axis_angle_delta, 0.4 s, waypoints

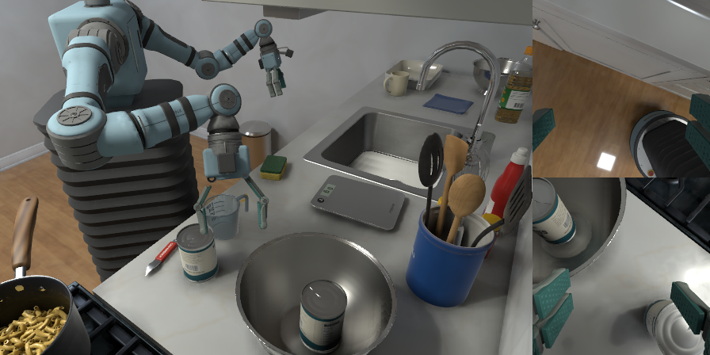R 290 -543 156, -1 -53 -85, -100 4 -1, 97. L 542 222 127, 23 -21 -95, -40 -91 11, 120. Camera 273 -1053 596, 13 82 -55, 98 -17 -2

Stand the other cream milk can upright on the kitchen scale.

right position: -7.1 5.9 -3.4; rotation: -0.01 0.06 -1.00 10.6
left position: 0.0 0.0 0.0
